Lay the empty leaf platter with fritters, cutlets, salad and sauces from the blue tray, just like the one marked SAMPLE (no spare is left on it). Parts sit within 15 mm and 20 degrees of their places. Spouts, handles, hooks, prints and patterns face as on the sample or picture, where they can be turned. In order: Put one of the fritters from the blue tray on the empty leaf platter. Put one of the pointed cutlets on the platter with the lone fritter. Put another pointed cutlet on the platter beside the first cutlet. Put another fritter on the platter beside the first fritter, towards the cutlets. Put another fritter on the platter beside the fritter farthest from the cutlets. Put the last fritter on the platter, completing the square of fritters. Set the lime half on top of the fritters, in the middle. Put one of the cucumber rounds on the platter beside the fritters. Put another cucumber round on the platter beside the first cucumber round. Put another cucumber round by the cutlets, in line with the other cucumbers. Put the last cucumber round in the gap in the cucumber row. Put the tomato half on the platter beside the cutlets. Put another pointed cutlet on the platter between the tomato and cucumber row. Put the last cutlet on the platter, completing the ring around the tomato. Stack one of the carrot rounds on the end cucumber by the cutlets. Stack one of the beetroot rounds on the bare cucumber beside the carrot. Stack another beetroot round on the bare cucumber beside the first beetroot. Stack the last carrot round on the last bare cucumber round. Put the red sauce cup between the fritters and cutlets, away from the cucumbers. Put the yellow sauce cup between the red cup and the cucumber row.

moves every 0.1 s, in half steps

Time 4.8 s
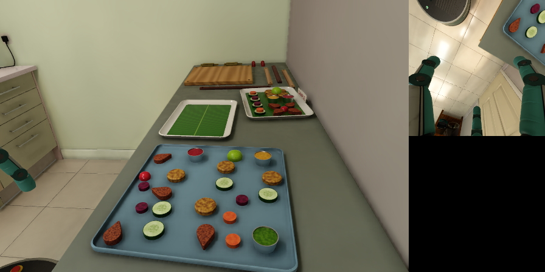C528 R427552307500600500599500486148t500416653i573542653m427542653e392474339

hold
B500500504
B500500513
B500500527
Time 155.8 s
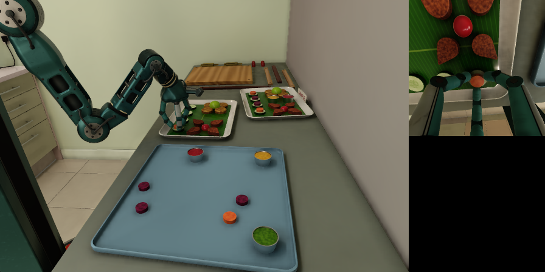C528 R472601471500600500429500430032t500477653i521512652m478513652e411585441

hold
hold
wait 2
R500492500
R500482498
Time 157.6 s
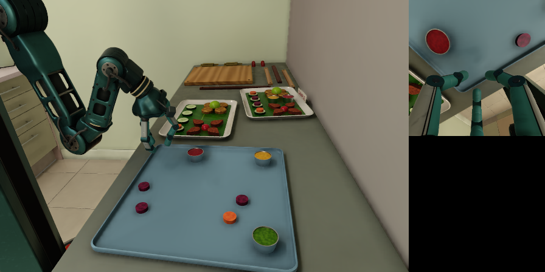C528 R462592416500600501402501480038t500473653i524514652m476514652e406586426

R480502385498534500500
R483506391498532500500
R484510409498528502500
R489514431498522502500
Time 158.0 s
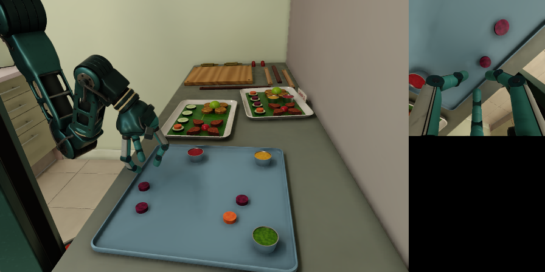C528 R458593394500600501400500503038t500473653i524514652m476514652e406586419

R493516458498512500500
R497514478498506500500
hold
R500504498
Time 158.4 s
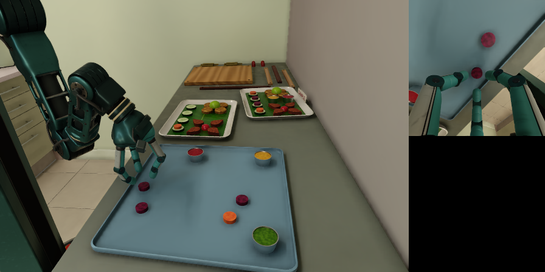C528 R457595388500600501400500509038t500473653i524514652m476514652e405586418

hold
hold
R502514500
R502528500
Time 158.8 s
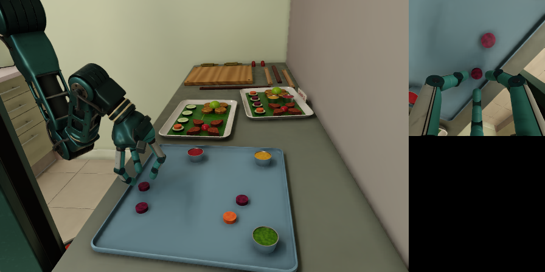C528 R457596388500600500400500509038t500473653i524514652m476514652e404586419

R500532502
R498528502
R500522500
R500514500t500503500i498499500m502499500
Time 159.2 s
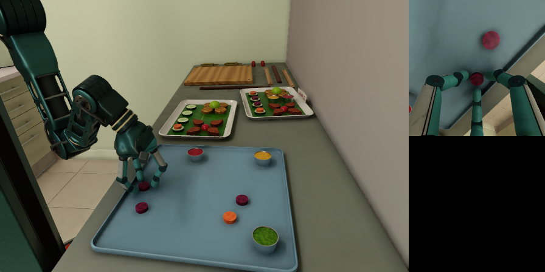C528 R457602388500600500400500509038t500473653i524514652m476514652e400587421

R500506500t500505500i496498500m504498500
Rt500505500m504498500
Rt500505500i496498500m504498500
Rt500505500i496498500m504498500
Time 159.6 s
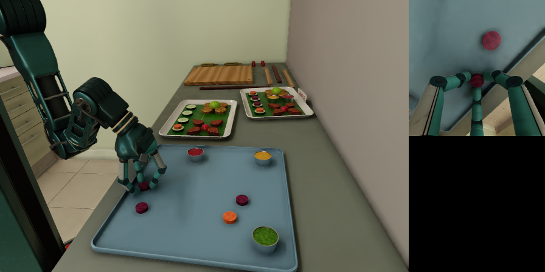C528 R457603388500600500400500509028t500478653i520511652m480511652e400587422

Rt500505500i496498500m504498500
Rt500501500i498499500m501500500
Rt500503498i496498498m504497498
R500500500t500506497i493496496m508496496
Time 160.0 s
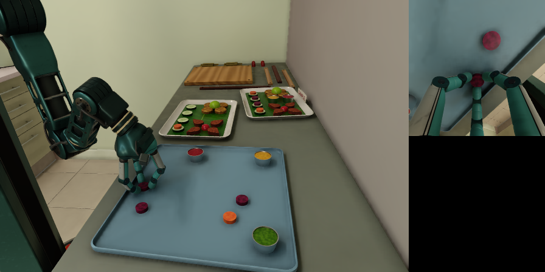C528 R457603388500600500400500509024t500480653i518510653m482511653e400587422

R500492500
R500480502
R503462510500498498500
R506448524500494498500
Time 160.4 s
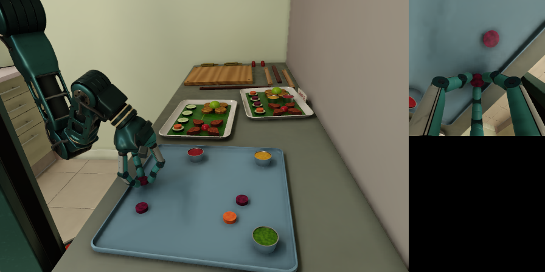C528 R458598389501600500400501508024t500481652i518510652m482510652e402587420

R512452559500482500500
R518466595500472502500
R520484619500468502500
R522494625500466500500
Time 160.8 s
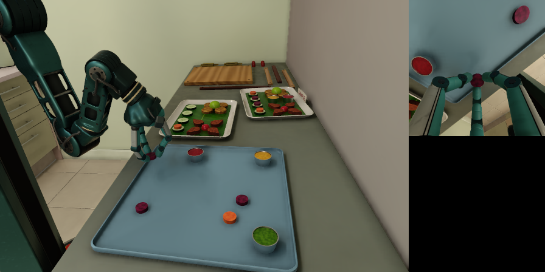C528 R461592409500600499401500489024t500481652i518510652m482510652e406586423

R523500627502464500500
R523500627502464500500
R523500627502464500500
R525500627502464500500
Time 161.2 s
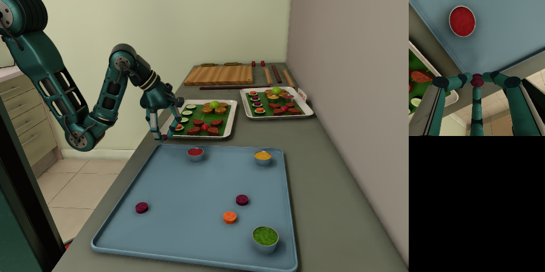C528 R466592435500600499407500464024t500481652i518510652m482510652e408586430

R525500627502464500500
R523500627502466500500
R523500627502466500500
R524502625502464500500
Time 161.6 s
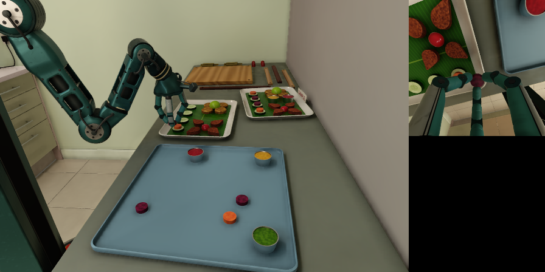C528 R470592461500600499418499442024t500481652i518510652m482510652e414584439

R524504623502464500500
R522506617502468500500
R519508597502472500500
R515512573502478498500
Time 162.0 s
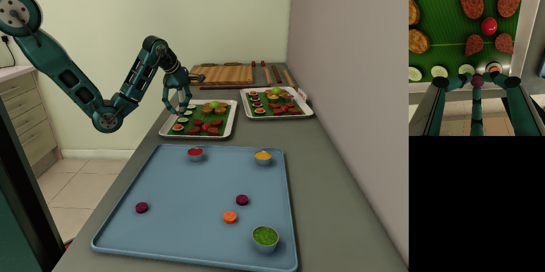C528 R474593483499600499433499426024t500481652i518510652m482510652e419581448

R511514545502488498500
R506514524502494500500
R503510508
hold
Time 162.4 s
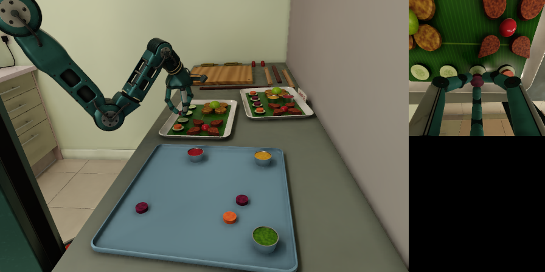C528 R475595488500600500437500423024t500481652i518510652m482510652e420580451

hold
hold
R500510500
R500520500
R500524498
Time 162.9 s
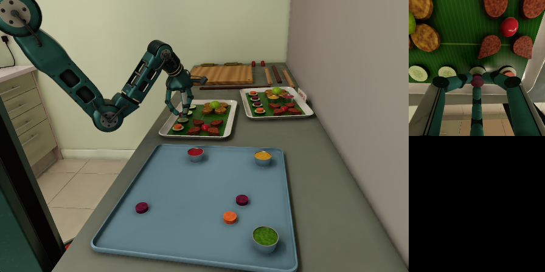C528 R475597488500600500436500423024t500481652i518510652m482510652e418581450

R500518498
R500514500
R500510500t500504498i496497498m505497497
R500506500t500501499i499499499m502499499
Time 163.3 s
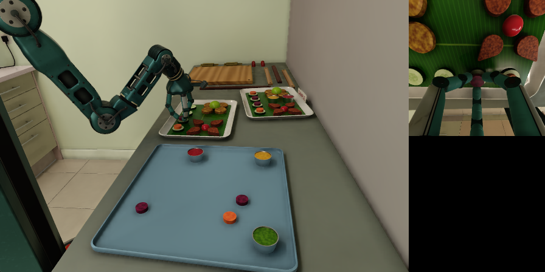C528 R475601488500600500436500423024t500481652i518510652m482510652e417582449

Rt500499500i501500500m499500500
Rt500499500m499501500
Rt500498500i501501500m498501500
Rt500497500i502501500m498501500
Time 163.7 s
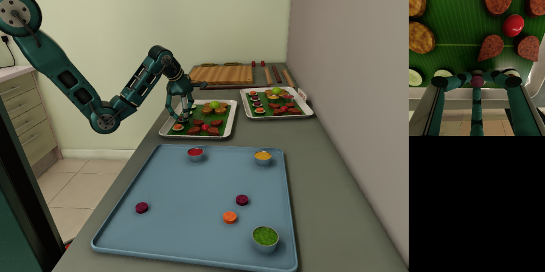C528 R475601488500600500436500423027t500479652i519511652m480511652e417582449

Rt500497500i503502500m498501500
Rt500497500i502501500
hold
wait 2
R500492500
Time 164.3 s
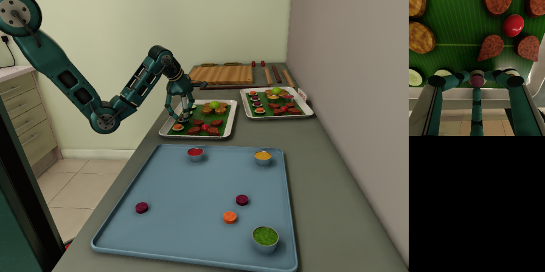C528 R475601488500600500436500423033t500475652i521512652m479512652e417582449

R500480498
R499464482500504500500
R495458460500508500500t500498500i502501500m498501500
R491464424500514500500
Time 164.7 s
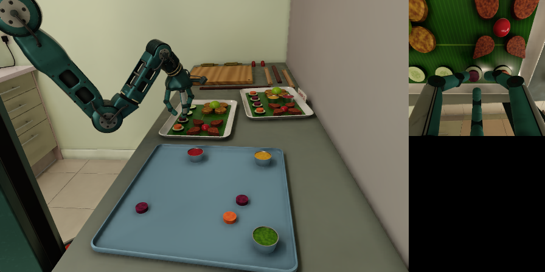C528 R475595484500600500434500424034t500475652i522513652m478513652e419581449

R487478395500522500500t500498500
R484490375500526500500
R481498371498526500500
R483500369498526500500
